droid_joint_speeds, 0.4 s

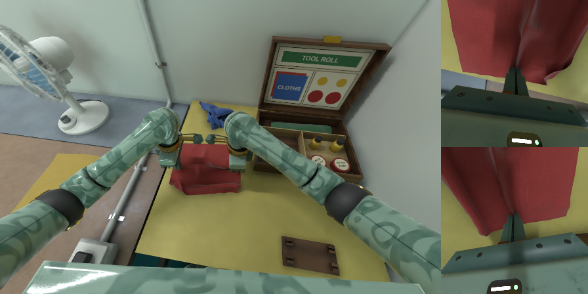R joints 48 9 -57 90 86 -131 17, 447 -32 793, 0 0 -100, 100 -2 0, 2. L joints 40 26 -43 101 91 -135 5, 448 170 793, -1 1 -100, -100 2 1, 2. Torso joints 304. Base. Head 3 54. Camera 151 4 1329, 58 3 -81, 5 -100 0

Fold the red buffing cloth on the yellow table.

[0.07, 0.05, -0.05, 0.24, 0.10, -0.17, 0.28, 1.00, 0.03, 0.10, 0.00, 0.25, 0.05, -0.03, 0.13, 1.00, 0.001, 0.000, 0.000, 0.000, 0.00, 0.00]
